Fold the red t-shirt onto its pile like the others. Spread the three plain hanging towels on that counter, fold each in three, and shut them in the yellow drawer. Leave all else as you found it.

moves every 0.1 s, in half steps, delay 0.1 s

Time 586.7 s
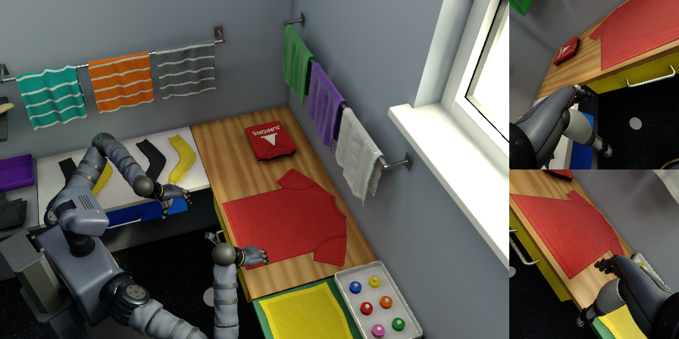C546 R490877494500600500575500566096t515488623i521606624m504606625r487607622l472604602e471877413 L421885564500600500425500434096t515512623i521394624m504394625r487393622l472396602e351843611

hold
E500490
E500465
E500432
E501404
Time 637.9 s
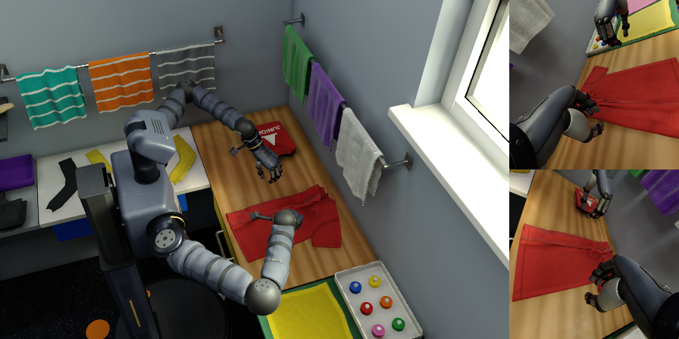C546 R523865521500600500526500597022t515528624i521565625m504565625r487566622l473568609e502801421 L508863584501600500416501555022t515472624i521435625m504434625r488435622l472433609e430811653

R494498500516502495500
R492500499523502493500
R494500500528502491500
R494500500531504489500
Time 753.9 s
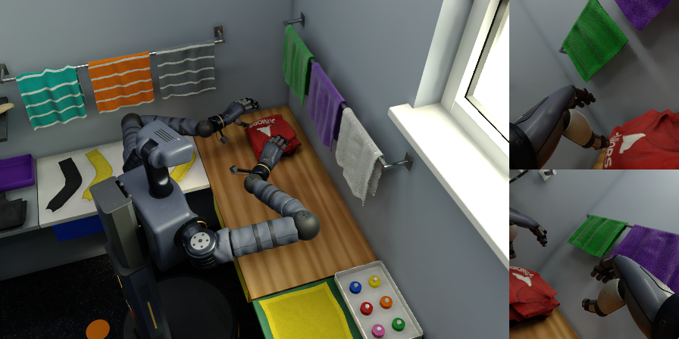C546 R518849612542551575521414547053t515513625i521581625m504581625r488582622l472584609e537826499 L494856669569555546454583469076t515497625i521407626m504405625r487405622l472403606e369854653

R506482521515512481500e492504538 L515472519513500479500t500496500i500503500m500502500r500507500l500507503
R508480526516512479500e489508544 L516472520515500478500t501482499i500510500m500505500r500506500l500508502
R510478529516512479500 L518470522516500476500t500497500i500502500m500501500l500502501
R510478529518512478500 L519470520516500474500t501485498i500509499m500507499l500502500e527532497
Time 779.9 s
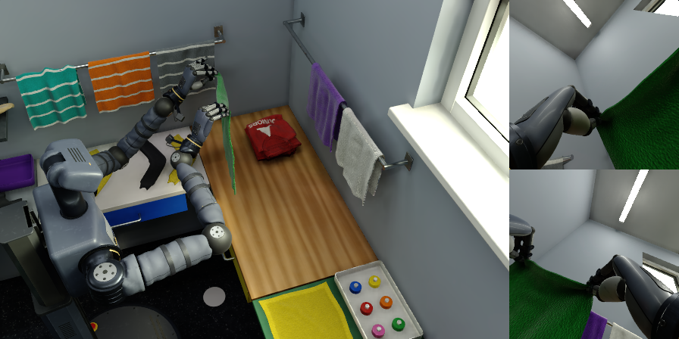C546 R469777585574503567497400509000t515543625i522552626m504550625r488547621l472549609e468815478 L460777635590503544497600499000t516460624i522450626m505453626r488454622l472412610e361857607

hold
hold
hold
hold
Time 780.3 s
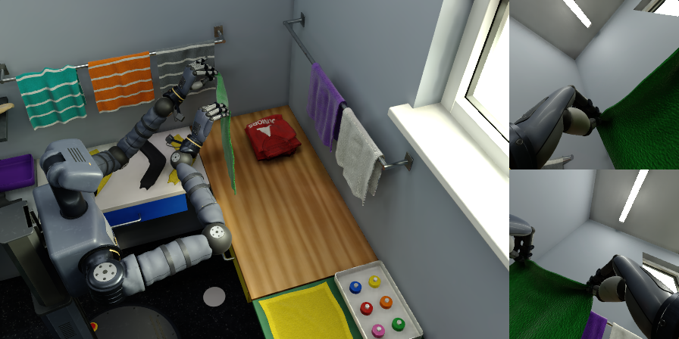C546 R469777585574503567497400509000t515543625i522552626m504550625r488547621l472549609e468815478 L460777635590503544497600499000t516460624i522450626m505453626r488454622l472412610e361857607

hold
hold
hold
hold
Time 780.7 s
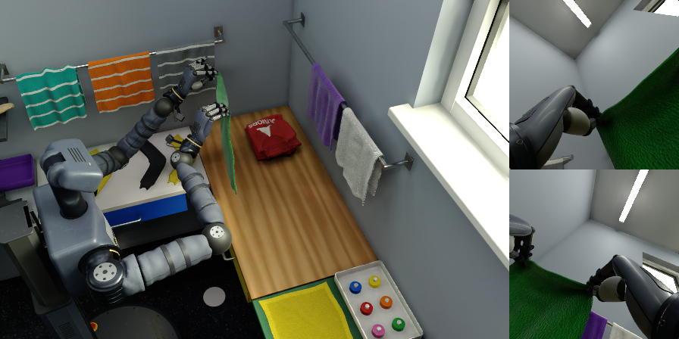C546 R469777585574503567497400509000t515543625i522552626m504550625r488547621l472549609e468815478 L460777635590503544497600499000t516460624i522450626m505453626r488454622l472412610e361857607

hold
hold
hold
hold
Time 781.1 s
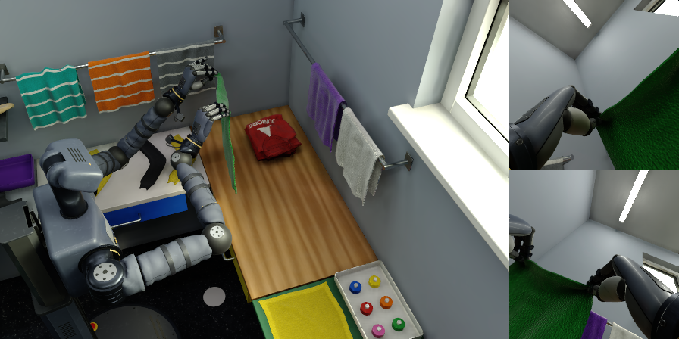C546 R469777585574503567497400509000t515543625i522552626m504550625r488547621l472549609e468815478 L460777635590503544497600499000t516460624i522450626m505453626r488454622l472412610e361857607

hold
R501500484502500501500 L495500482500504500500
R502500470503500499500 L491500467501506498500
R501500460504502501500 L490500459502506497500
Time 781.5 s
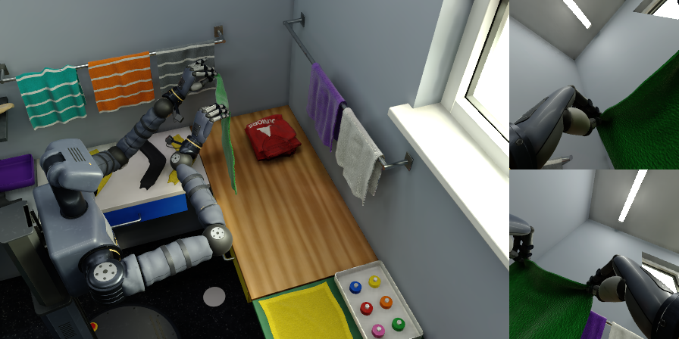C546 R469777583574503567497400508000t515543625i522552626m504550625r488547621l472549609e468815477 L459777633591503542497600499000t516460624i522450626m505453626r488454622l472412610e360857607

R502502455504502501500 L487500455502508497500
R502504455504502501500e515508464 L486504454499510497500
R500502454507500500500e513504467 L487504452499510497500
R497504452507500500500 L484504450502512497500
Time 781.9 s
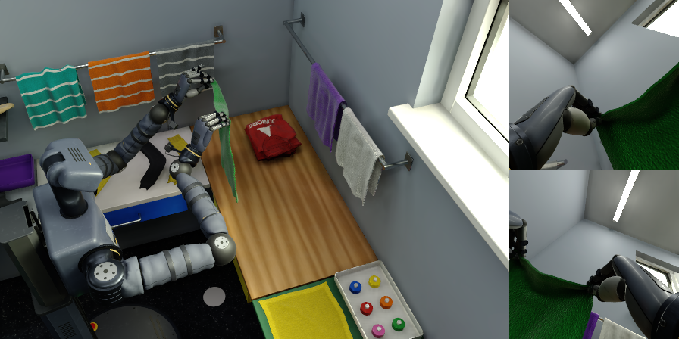C546 R469777573575501566497400505000t515543625i522552626m504550625r488547621l472549609e471817471 L457777622593501536499600499000t516460624i522450626m505453626r488454622l472412610e358861605

R496506449504502501500 L483504447502512497500
R493506447506502502500 L483506447501512496500
R490508447507502500500 L481508446501514496500
R489510446506502499500e507508468 L479510446502516497500
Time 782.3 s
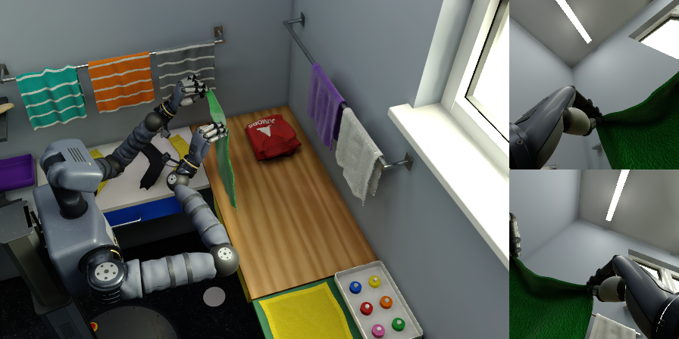C546 R468779562575498566497400500000t515543625i522552626m504550625r488547621l472549609e474820463 L453779610596498528502600500000t516459624i522449626m505453626r488454622l472412610e356864603

R484512445506502499500 L477514445502516497500
R477518442505504496500 L472520442501516496500
R472528439 L470526441501516496500
R473534445502504497500e500522471 L475534449501518496500
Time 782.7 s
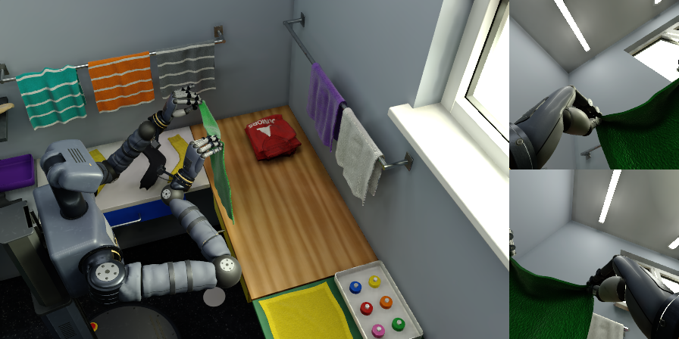C546 R464782549577494564495400497000t515543625i522552626m504550625r488547621l472549609e475824455 L447782597599494516505600501000t516459624i522449626m505453626r488454622l472412610e351869600

R476536457502504497500e499522477 L480536459501518496500
R487540476500502500500e496526485 L487540476500514500500
R496542492497502505500e497522493 L497542491500510507500
R501544498494502508500e498518496 L503544499500508510500
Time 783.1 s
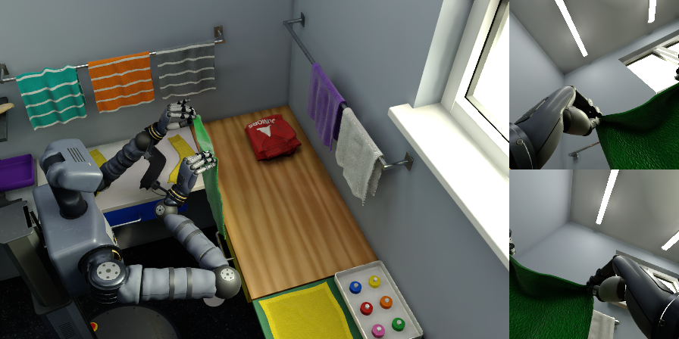C546 R460791541578494562495400496000t515543625i522552626m504550625r488547621l472549609e475829450 L444791589600494505506600500000t516459624i522449626m505452626r488454622l472412610e342874594

R503548499493500510500 L503546502499506512500
R504550498493500510500 L502550501499506512500
R504550498493500510500 L503550499501504513500
R504550501492500512500e495520494 L504550501501504513500
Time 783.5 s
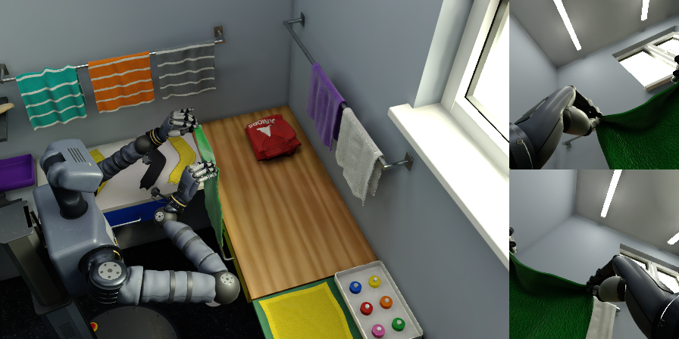C546 R461802541578502562502400502000t515544625i522553626m504550625r488547621l472549609e474834448 L444802589600502500498600500000t516459624i522449626m505453626r488454622l472412610e334874594

R505548503490500510500e495516494 L508548503500504514500
R507546505490500510500e496516492 L509546504500504514500
R512546504491500513500e496514492 L512544504501502516500
R517542504491500513500 L517542504500500517500
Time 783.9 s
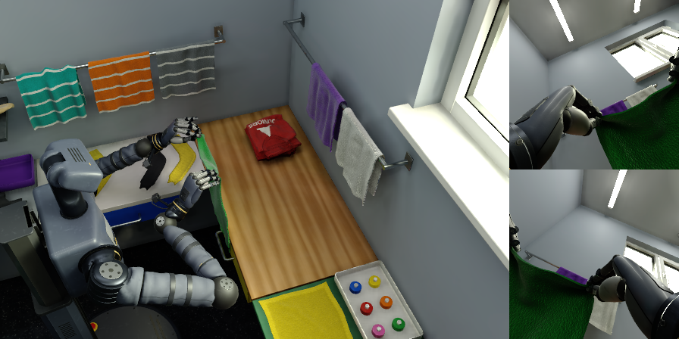C546 R462813541577513562510401508000t515544624i522553626m504550625r488547621l472549609e473839446 L446813590599513497487599500000t516459624i522449626m505453626r488454622l472412610e327871595

R520540506489500512500 L520540506500500517500
R524538507490500510500t505539477 L523540506500500514500
R526536508492500512500 L524538507501500513500
R526534508492500512500e500502490 L526534508501500513500
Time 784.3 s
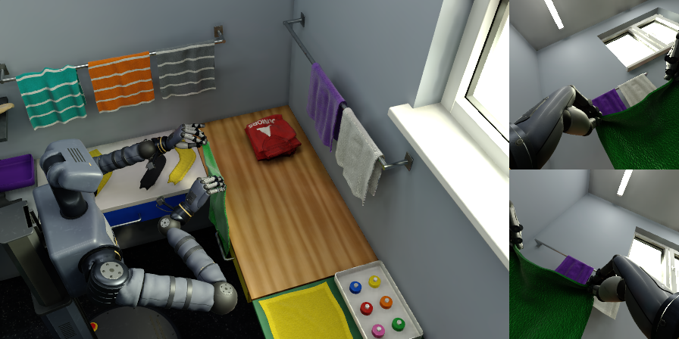C546 R467822543576524560519403515000t515544624i522553626m504550625r488547621l472549609e472841444 L451823591597524497476597500000t516459624i522449626m505453626r488454622l472412610e326867598

R526534508493500510500e501498491 L525532510501500513500
R523532509493500507500 L523532509501500513500
R522528508493500507500 L524528507500500510500
R522524508494500508500 L523524506502500508500
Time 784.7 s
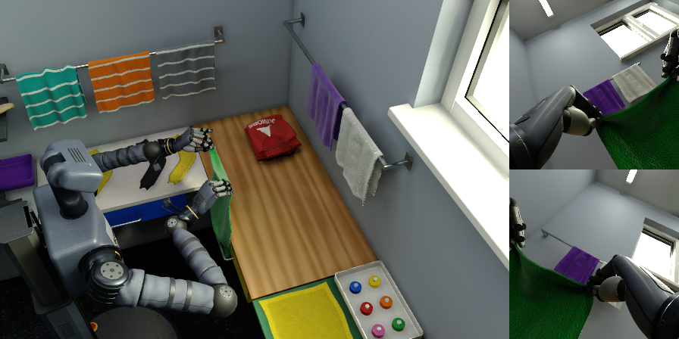C546 R472830545574533559526406521000t515544624i522553626m504550625r488547621l472549609e472842442 L456830593594533497467594501000t515459624i522449626m505452626r488454622l472412610e328864602

R520520506495500507500 L518520505500500507500
R511512502498500503500 L509510504499500504500
R503504499 L503504502
hold
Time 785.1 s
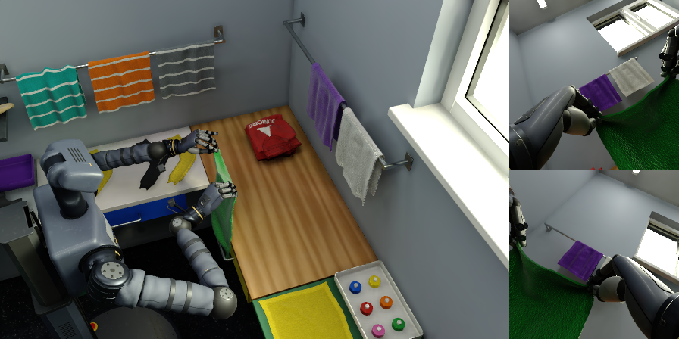C546 R476834546572537558529407523000t515544624i522553626m504550625r488547621l472549609e472843440 L459834594593537497463593501000t515459624i522449626m505452626r488454622l472412610e330863603

hold
hold
hold
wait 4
B506500500
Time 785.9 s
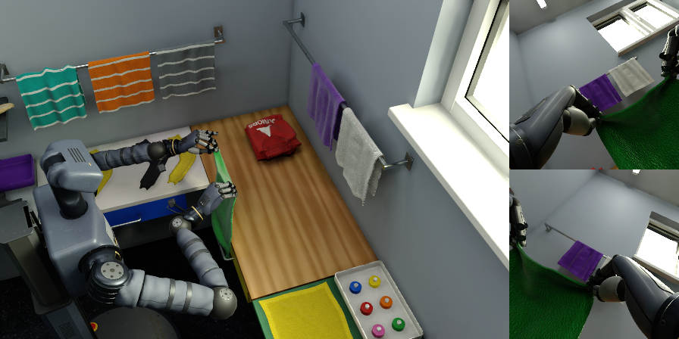C546 R475834546573537558529407523000t515544624i522553626m504550625r488547621l472549609e472843440 L459834594593537497463593501000t515459624i522449626m505452626r488454622l472412610e330863604

B517500500
B531500500
B543500501
B552500501
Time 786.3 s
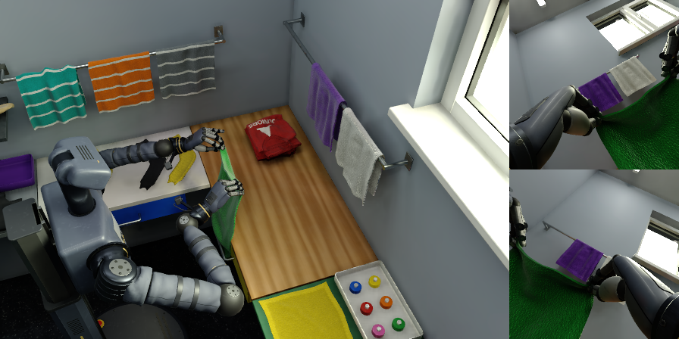C546 R484834549573537558529407523000t515544624i522553626m504550625r488547621l472549609e478843443 L468833598593537497463593502000t515459624i522449626m505452626r488454622l472412610e337863607

B557500501
B559500501
B557500500
B551500500
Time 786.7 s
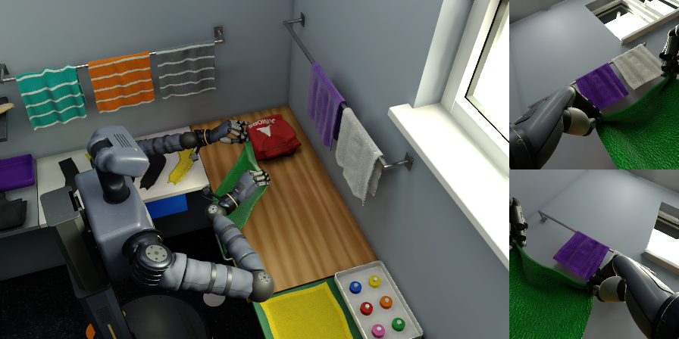C546 R507834561573537558529407523000t515544624i522553626m504550625r488547621l472549609e500843454 L491834609593537497463593501000t515459624i522449626m505452626r488454622l472412610e359863618

B541500500
B529500500
B516500500
hold
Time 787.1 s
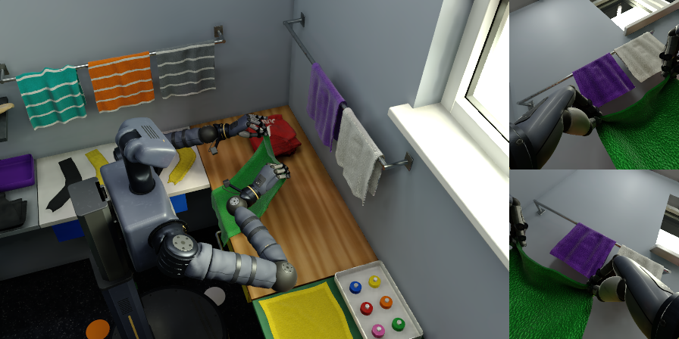C546 R522834569573538558529407523000t515544624i522553626m504550625r488547621l472549609e517843462 L507835617593538497462593501000t515459624i522449626m505452626r488454622l472412610e376863626

hold
hold
hold
L503502499
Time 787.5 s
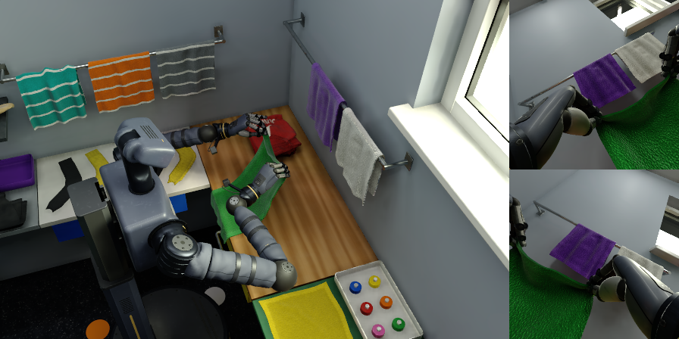C546 R522834568573537558529407523000t515544624i522553626m504550625r488547621l472549609e518843463 L506834617593537497463593501000t515459624i522449626m505452626r488454622l472412610e377863627

hold
hold
hold
hold
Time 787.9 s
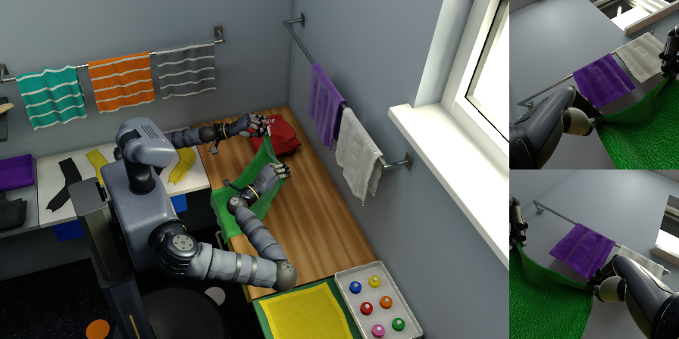C546 R522834568573537558529407523000t515544624i522553626m504550625r488547621l472549609e518843463 L506834617593537497463593501000t515459624i522449626m505452626r488454622l472412610e377863627

hold
hold
hold
hold
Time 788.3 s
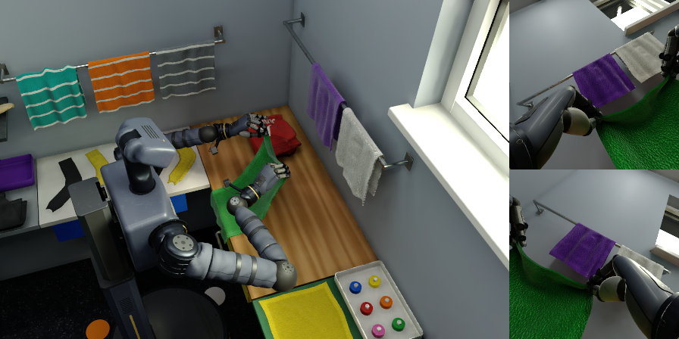C546 R522834568573537558529407523000t515544624i522553626m504550625r488547621l472549609e518843463 L506834617593537497463593501000t515459624i522449626m505452626r488454622l472412610e377863627

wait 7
R513512502497500505500 L513512502501498506500
R527526504493502510500 L525526505499498512500
R537534506492502512500 L534534507500498514500
R540538508489500512500 L540538508500498517500
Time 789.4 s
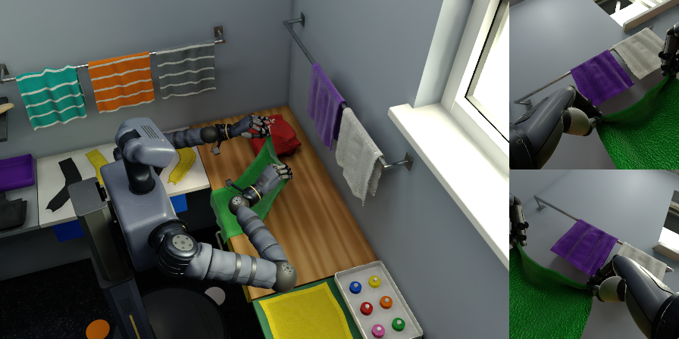C546 R525837569572541556533409525000t515544624i522553626m504550625r488547621l472549609e518843462 L509837617591541498459591501000t515459624i522449626m505452626r488454622l472412610e379862628

R543542508487500515500e503492492 L542542509499496519500
R546546507488502518500e503490495 L544546510500496522500
R548548508488502518500e503492499 L548550508500496524500
R551552511485502519500 L551552511500496524500
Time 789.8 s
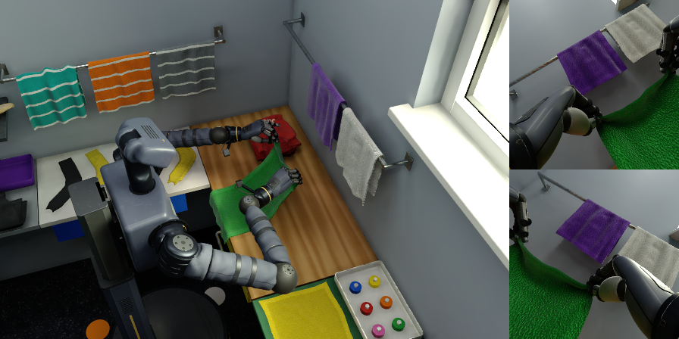C546 R534847571567554551543416533000t515544624i522553626m504550625r488547621l472549609e518842460 L518847619584554500446584500000t515459624i522449626m505452626r488454622l472412610e387858631

R554556510484502520500 L553554512500496524500
R554558510484502520500 L551556513499494526500
R553558512485502521500e503492514 L551560511499494526500
R551560511485504521500e504490519 L553560512499494526500
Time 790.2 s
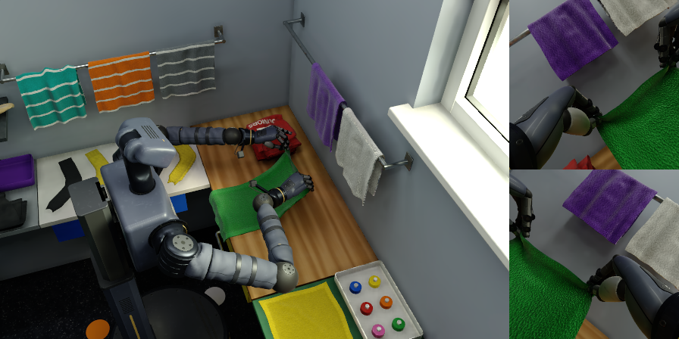C546 R546860573558569543555428541000t515544624i522553627m504551626r488547621l472549609e518841461 L529860622572569502431572497000t515459624i522449626m505452626r488454622l472412610e399853634

R551560511484504523500 L551560513498494528500
R548560511484502523500 L547558513498494528500
R544554510484502520500 L544554510499494526500
R540552508485504519500 L539552510499494523500
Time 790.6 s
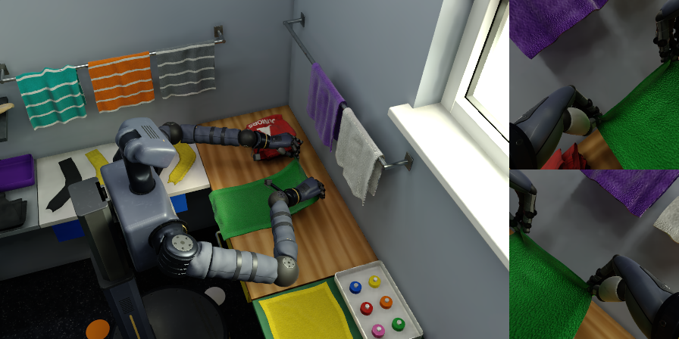C546 R557874575546583533568444547000t515545624i522553627m504551626r488547621l472549609e519840466 L540874625556583504418556493000t515458624i522449626m505452626r488454622l472412610e414849633

R536546508485504519500e501488534 L536546510499494523500
R533542508486502520500e501484534 L532540510497494525500
R530534506488502518500 L526534508497496522500
R524530504487502515500 L523530506498498521500
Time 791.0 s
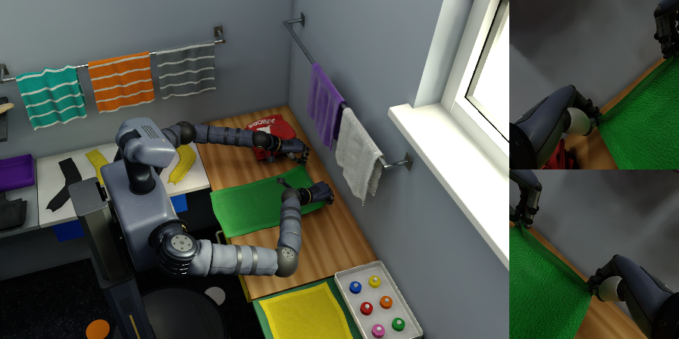C546 R564885577533592523576460551000t515545624i522554627m504551626r488547621l472549609e519838474 L548885627540592505409540488000t515458624i522449626m505452626r488454622l472412610e427845630

R519526504488502514500 L518526505499498519500
R515520503492502512500 L517518504500496514500
R509512501495500507500 L508510503500498507500
L502502501
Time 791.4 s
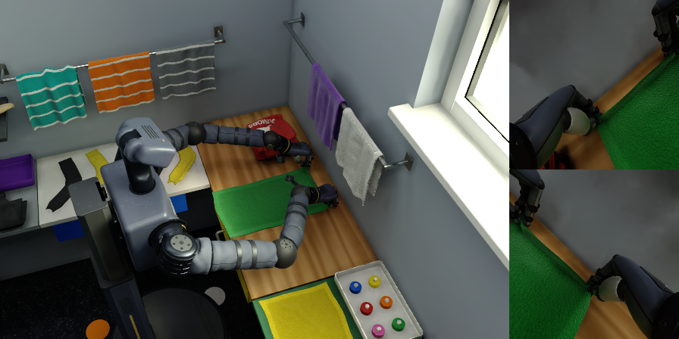C546 R568891578522596515580473553000t515545624i522554627m504551626r488547621l472549609e518836480 L552891628526596504405527486000t515458623i522449626m505452626r488454622l472412610e436842625

Lt505464479
hold
Rt505537478i496474487m501488493r500501501l500501500 Li496523489m501512493r500499500
R504500498t503523488i498486494m501498497r499509502l498508502 L502500501t503478489i498511495m500501497r500495500l500498499
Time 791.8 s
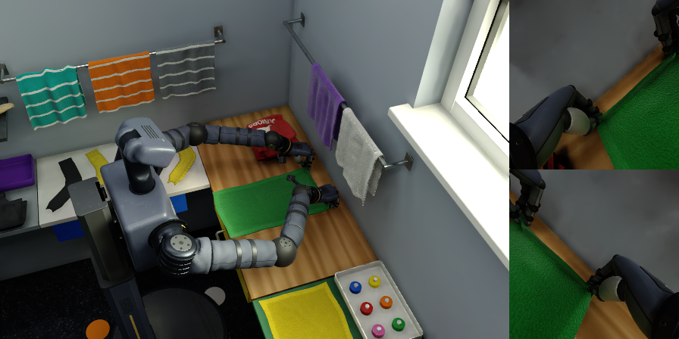C546 R569892578522597515580474553000t515545624i522554627m504551626r488547621l472549609e518836481 L552892628526597504404526486000t515458624i522449626m505452626r488454622l472412610e437842625

R506498499t500492499i499509500m501512500r499521502l497521502 L503498502t500507500i499488501m500486500r498476502l501504501
R504496501t500471501i500524499m502528500r499530500l499528501 L506496502t500528501i500472500m500472500r498466502l501507500
R504496501t500464501i498523499m501523500r501521499l502525498 L505496503t499534502i499472499m501470500r499473500l500503500
R503494502t500473500i499520498m501516499 L504494501t499524500i499480498m500481499l500499499
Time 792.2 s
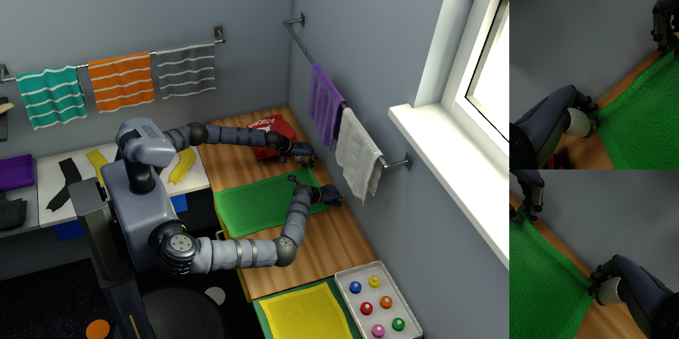C546 R570891578522597514581474553013t515536624i522564627m503565626r486567623l469569612e518836481 L553891629526597504404526486014t516466624i522436627m504438626r486432624l473417611e438842624

R503492502t500490499i499508499m501507499r501507499l502507498 L504492498t500509500i499493499m500491499r501495498l500497499
R502492501m500504500 L504492498t500501500m500498500
R500494500 L503494499
R500492500498500503500 L501492498498500503500
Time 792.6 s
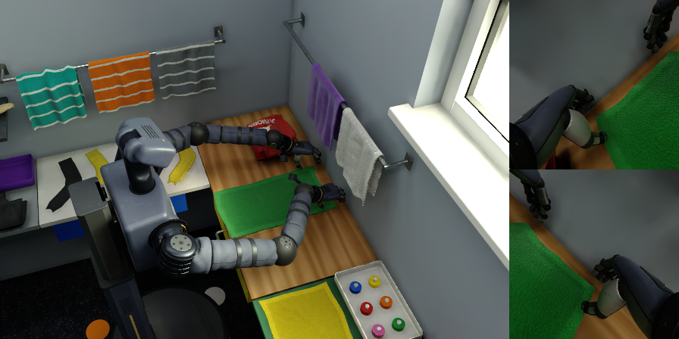C546 R570890578522597515581474553055t515511624i521582625m504581625r488581622l472584609e518835481 L554890629526597504404526486056t515489625i521418625m504418625r487418622l473416609e438841624

R502490501497500505500 L501490498498500506500
R501490503495500504500 L501488498500500507500
R499490502494500505500 L498490499499500509500
R499488502495500507500 L500488500499500509500
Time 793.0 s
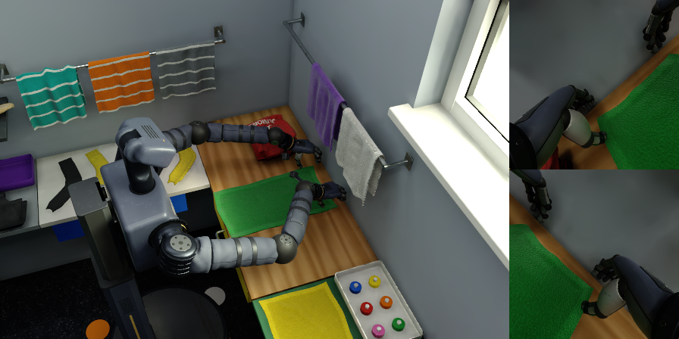C546 R571888578519597512581477554056t515511624i521582625m504582625r488582622l472584609e518834483 L554888628522597503404522486055t515488625i521418625m504418626r487417622l473415609e440839624

R499486502495500507500 L501486498500500507500
hold
R498496499
hold
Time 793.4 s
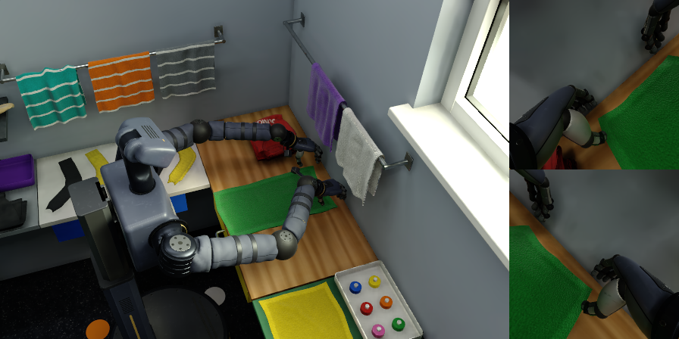C546 R570886579515598509582483555056t515511624i521582625m504582625r488582622l472584609e518831484 L554886628517598503403517486055t515488625i521418625m504418626r487417622l473415609e442837623

hold
hold
hold
hold
hold
R500500500
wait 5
R502504501498502503500t500506500i500496500m500496500r500496500l500494500 L502502501498498503500t500495500i500504500m500505500r500504500l500503500
R506508502495504507500t500512500i500488500m500488500r500489500 L504506501498496506500t500488500i500512500m500511500r500512500l500511500
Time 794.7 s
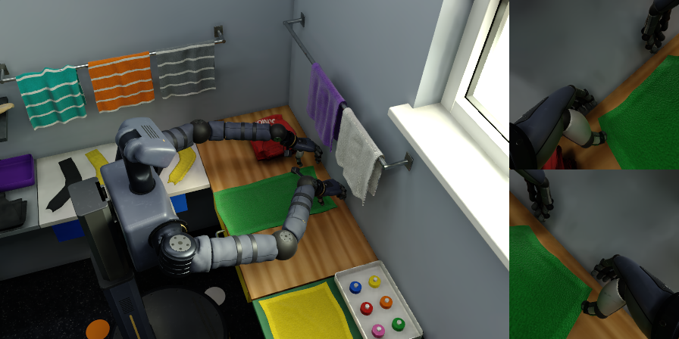C546 R570886579515598509582483555056t515511624i521582625m504582625r488582622l472584609e518832484 L554886628517598503403517486055t515488625i521418625m504418626r487417622l473415609e442837623

R509510504497506508500i500495500m500498500r500495500 L507510500499496509500t501490499i500505500m500503499r500506500l500506500
R509512504496506509500t500501500i500498500m500498500r500498500l500496500 L508514503499496512500t500499500i500502500m500503500l500501500
R509514501493506510500t500502500i500497500m500496500r500496500l500494500 L509514501498496513500t500499500i500502500m500501500r501503500l500503500
R508516503493506510500t501512498i500491499m500494499 L507514500498494513500t501484496i500511498m500507499
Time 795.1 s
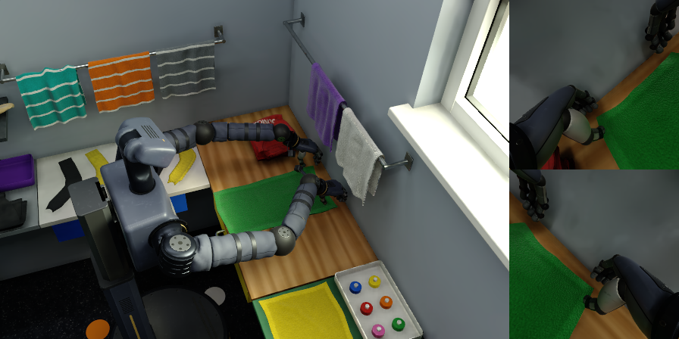C546 R572888579509599506585489552039t515521624i521575625m504576625r488575622l472578609e517832489 L555888629510599502402511483039t515479624i521425625m504425625r487425622l473423609e446836619

R506516502495508511500t500501500i500497500m500497500r500497500 L504516501498494511500t500498500i500503500m500503500r500503500l500501500
R503516502495506511500t500507498i500495499m500497499 L502516501498494511500t500491498i500505499m500504499r500501500l500502500
R502516501495504507500t499496501i500502500m500499500 L502516501t499506502i500498501m500500501l500501500
R500516500 L501514498501500503500
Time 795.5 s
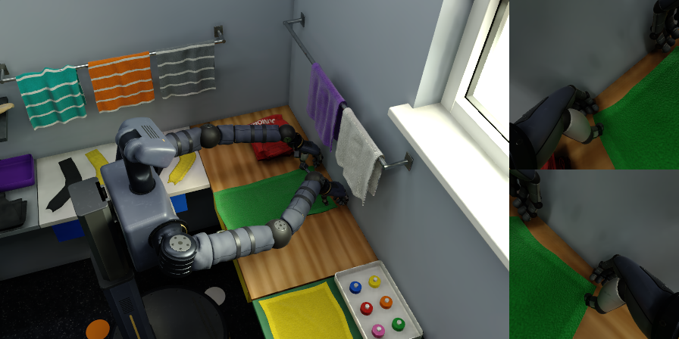C546 R573892579501600501588499548028t515526623i521569625m504571625r488571622l472573609e514832496 L555892629501600500402501478026t515472623i521431625m504430625r488429622l472426610e453835613

R498514499 L498514499
R497510501 L500510500i500499500
R500504500 L500506500
hold
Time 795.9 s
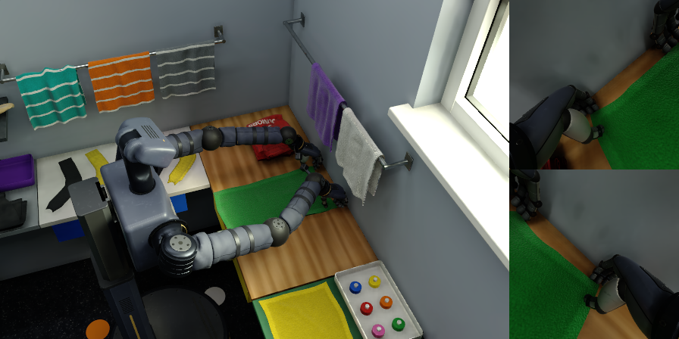C546 R572895579500600500588500547031t515524624i521570625m504570625r488571622l472573609e513833498 L556895629500600500402500478031t515476625i521430625m504430626r488429622l472427609e454836611

Rt501498500 Lt501501500
hold
R500502500t500503500i500498500m500497500r500496500l500495500 Lt501495500i500504500m500505500r500504500l500504500
R500504500i500497500m500496500r500495500 Li500505500m500506500r500505500
Rt500504500m500496500r500495500l500495500 Lt500495500i500505500m500506500r500505500l500505500
R502506501t500504500i500497500m500496500r500495500l501495500 Lt500495500i500505500m500506500r500505500l500505500
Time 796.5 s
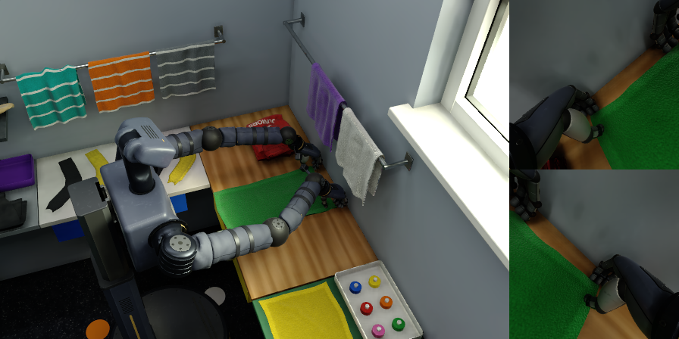C546 R572895579500600500588500547028t515525624i521569625m504567625r488568622l472569609e513833498 L555895628500600500402500478025t515473625i521433625m504434626r488432622l472430610e454836611

Rt500504500i500497500m500496500r500495500l501495500 Lt500495500i500505500m500506500r500505500l500506500
Rt501504500i500497500m500496500r500495500l500496500 L502504501t500495500i500505500m500506500r500505500l500506500
R501508498t501505500i500497500m500496500r500495500l500496500 Lt500494500i500505500m500506500r500505500l500506500
Rt501505500i500497500m500496500r500495500l500496500 Lt500494500i500505500m500506500r500505500l500506500
